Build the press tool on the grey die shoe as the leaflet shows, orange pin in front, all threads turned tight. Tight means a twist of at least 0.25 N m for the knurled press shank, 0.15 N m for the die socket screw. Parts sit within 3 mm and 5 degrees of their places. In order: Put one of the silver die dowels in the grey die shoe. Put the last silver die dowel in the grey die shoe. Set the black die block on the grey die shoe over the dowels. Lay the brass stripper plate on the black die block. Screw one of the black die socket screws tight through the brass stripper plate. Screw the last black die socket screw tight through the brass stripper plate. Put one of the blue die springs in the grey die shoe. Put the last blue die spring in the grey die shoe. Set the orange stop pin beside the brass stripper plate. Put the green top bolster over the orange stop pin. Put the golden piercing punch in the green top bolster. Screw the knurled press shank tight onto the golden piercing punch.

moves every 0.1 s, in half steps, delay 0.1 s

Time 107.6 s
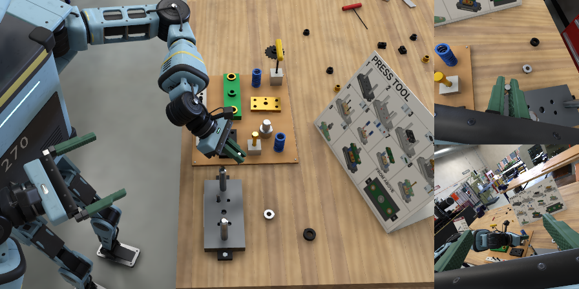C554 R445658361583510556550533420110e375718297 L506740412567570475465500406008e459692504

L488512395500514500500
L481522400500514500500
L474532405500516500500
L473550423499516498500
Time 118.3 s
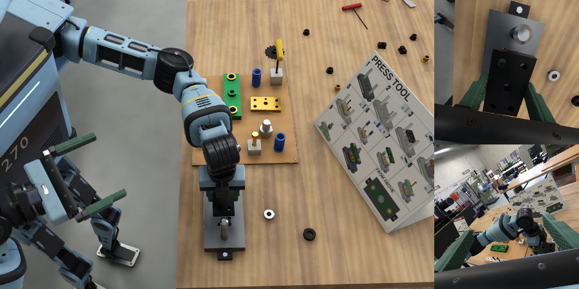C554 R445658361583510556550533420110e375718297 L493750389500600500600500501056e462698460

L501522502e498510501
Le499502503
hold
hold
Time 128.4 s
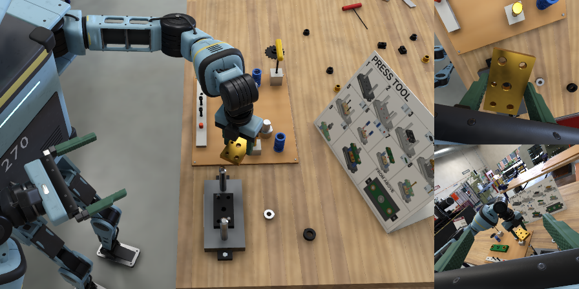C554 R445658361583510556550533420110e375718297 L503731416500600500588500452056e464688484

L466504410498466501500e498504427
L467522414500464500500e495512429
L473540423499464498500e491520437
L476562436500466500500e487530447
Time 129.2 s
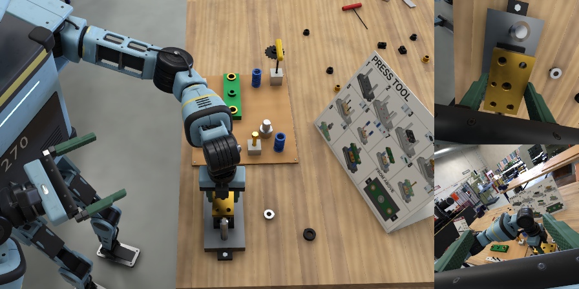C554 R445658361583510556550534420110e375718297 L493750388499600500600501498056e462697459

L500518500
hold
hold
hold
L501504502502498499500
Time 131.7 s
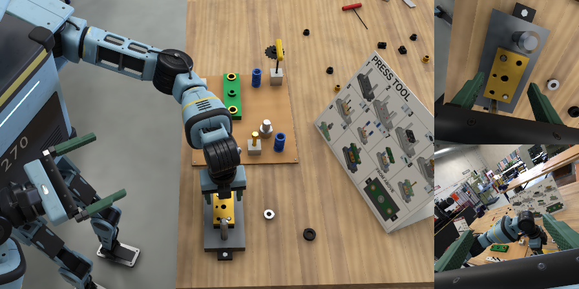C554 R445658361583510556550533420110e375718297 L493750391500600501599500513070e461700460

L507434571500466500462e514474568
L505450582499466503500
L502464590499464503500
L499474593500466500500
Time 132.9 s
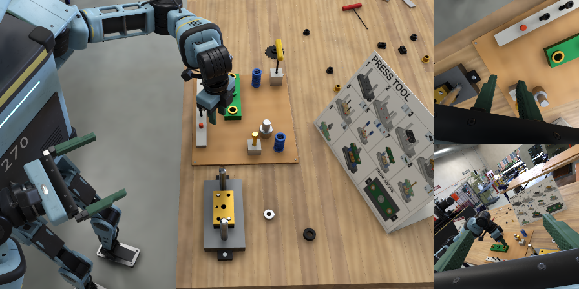C554 R445658361582510556550533420110e375718297 L489736450500600500560500580032e453695514

L475522592498466501500
L472526591498466501500
L470528590500466500500
L468534586501466502500
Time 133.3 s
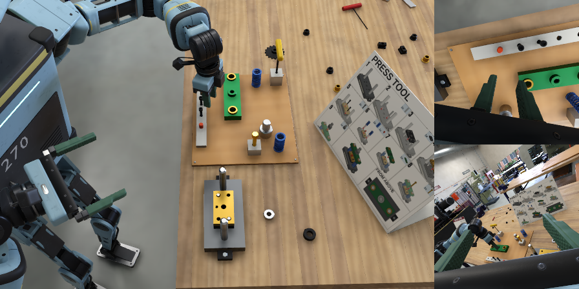C554 R445658361582510556550533420110e375718297 L483741470500600500537500593032e441692532

L468540580500466500500
L470546570500468500500
L478544552500474500500
L489540531500482500500
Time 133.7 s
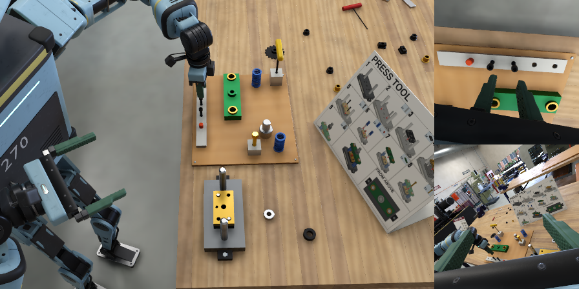C554 R444658361582510556550533420110e375718297 L476750487500600500512500599032e427685544

L494528511500490500500
L499514503
hold
hold
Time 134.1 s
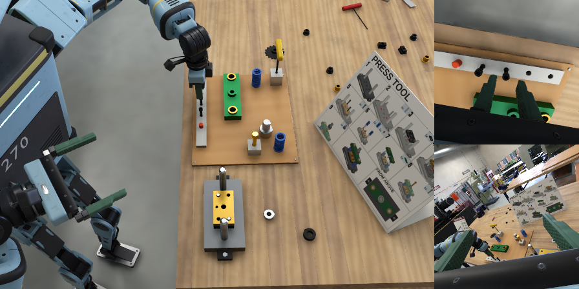C554 R445658361583510556550533420110e375718297 L475755489500600500505500600032e424684546

hold
L499512498
L499524498
L500530500
L500526500
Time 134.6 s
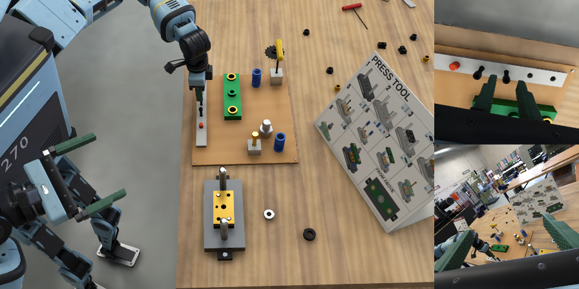C554 R445658361583510556550533420110e375718297 L474759489500600500506500600032e425685546

L500516500
hold
hold
L500500500500500500468
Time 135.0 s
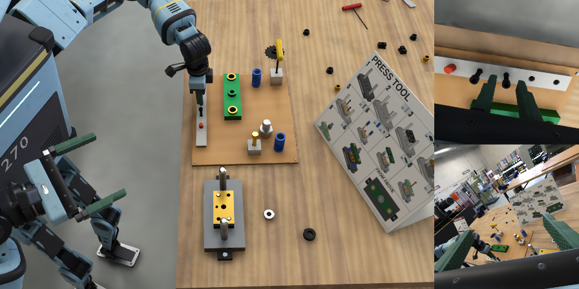C554 R445658361583510556550533420110e375718297 L475761489500600500506500600032e425686545

hold
hold
hold
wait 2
L499482498
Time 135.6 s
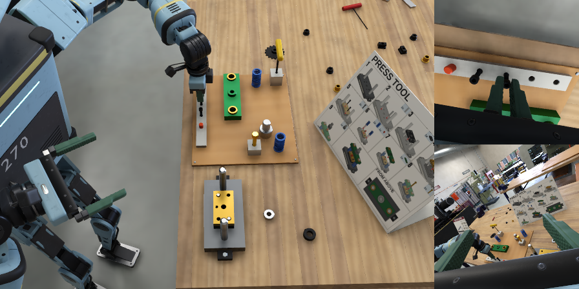C554 R445658361583510556550533420110e375718297 L475762489500600500506500600011e425686545

L502464495500496500500
L516452481500486500500
L530448462500474500500
L541450447500468500500e548524463
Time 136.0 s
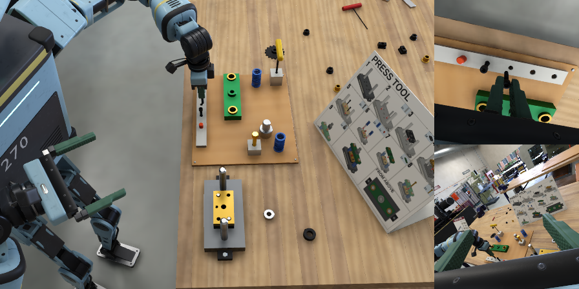C554 R444658361583510556550533420110e375718297 L477753486500600500498500600011e426685545

L547456435500464500500e558528451
L549462430500464500500e562530440
L546466427500466500500e560526435
L543470424500466500500
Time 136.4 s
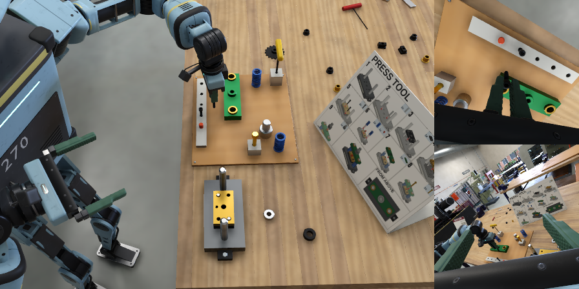C554 R445658361583510556550533420110e375718297 L487744472500600500472500596011e438691535

L541470421499464498500
L540472419499464498500
L538472418498464501500
L533476416498466501500
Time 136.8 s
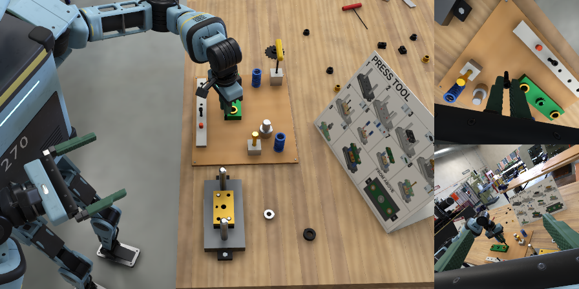C554 R445658361583510556550533420110e375718297 L496738455500600500447500585011e451696518

L528478415499466498500
L523480413499464498500e534490419
L518482411499464498500e531476423
L513486409500466500500e526476420
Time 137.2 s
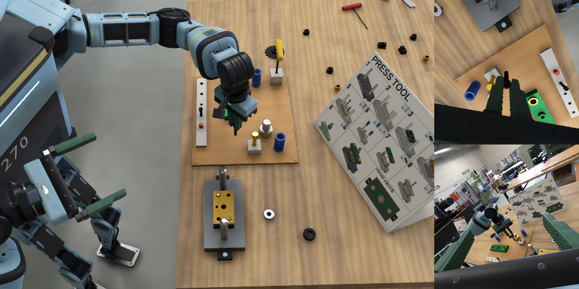C554 R445658361583510556550533420110e375718297 L502733436500600500426500567011e459695500

L508488408500466500500
L497494408499464498500
L489502409499464498500
L479514411499466498500
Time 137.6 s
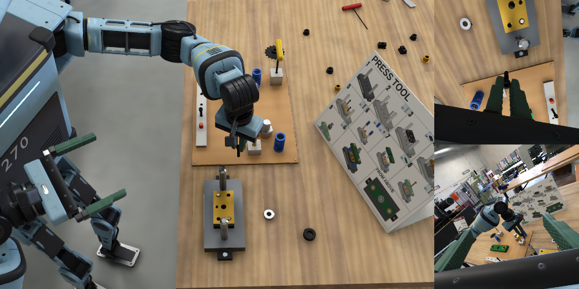C554 R445658361583510556550533420110e375718297 L503731416500600500411500545011e464692482

L473526418499466498500
L472546436498466501500
L474558457498470501500e491528473
L484554476500478500500
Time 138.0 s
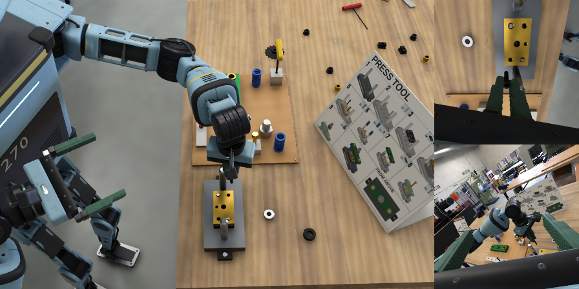C554 R444658361583510556550533420110e375718297 L498739400500600500402500520011e463696468

L493538492500486500500
L497520499
hold
hold
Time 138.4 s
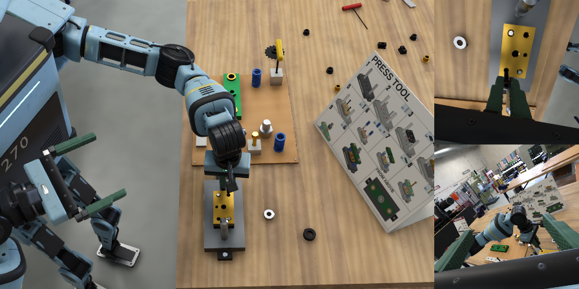C554 R445658361583510556550533420110e375718297 L496746398500600500401500512011e462700466

L500508500500500500500
L500516500
L502518499
L502514499
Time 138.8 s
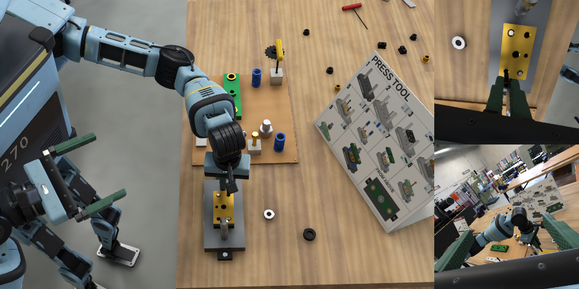C554 R445658361583510556550533420110e375718297 L496748398500600500401500511011e462701466

L500512500
L500512500
L500508500
hold
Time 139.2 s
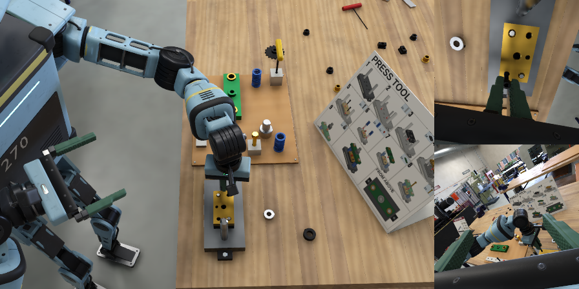C554 R444658361583510556550533420110e375718297 L496751398500600500401500512011e461702466

hold
L500510500
L500522500
L500528500
L500524500
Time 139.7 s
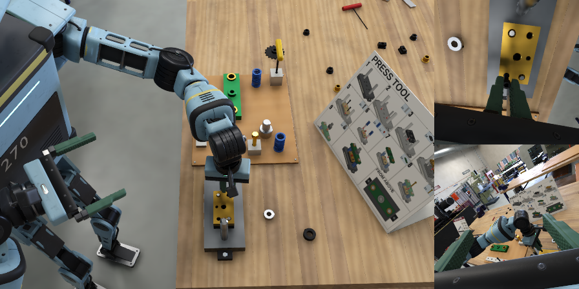C554 R444658361583510556550533420110e375718297 L496753398500600500401500512011e461703466

L500520500
L500516500
hold
hold
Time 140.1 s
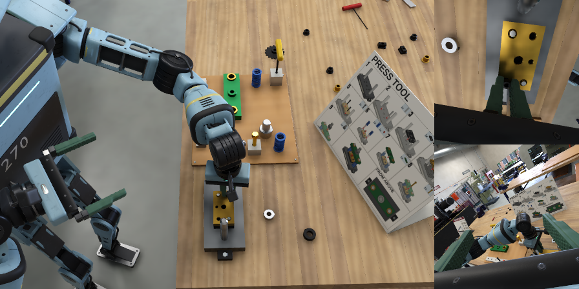C554 R444658361583510556550533420110e375718297 L496758398500600500401500512012e460705466

hold
L500504500500544500500
L502504499500588500500e506486504
L502504499500604500500
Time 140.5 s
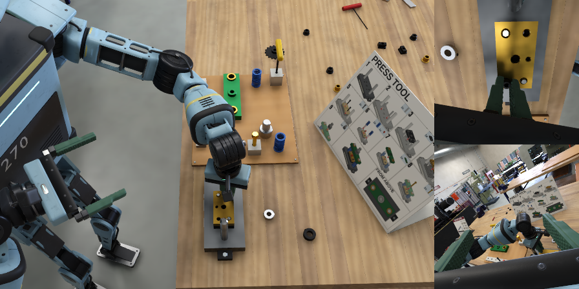C554 R444658361583510556550533420110e375718297 L496758398500600500406500533011e460705466

L502504499502606499500
L502504499502606499500
L502502499500606500500
L502502499500606500500e504484505
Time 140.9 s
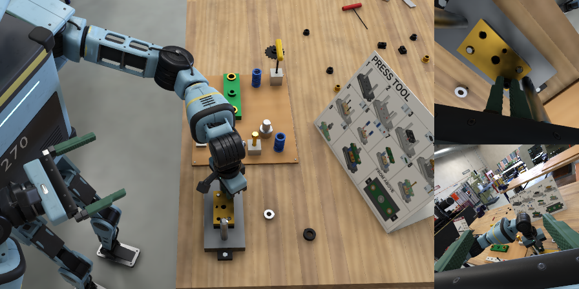C554 R444658361583510556550533420110e375718297 L496758398500600500458500591011e461702466

L502502499502606499500
L502502499502606499500
L502502499502606499500
L502502499500606500500
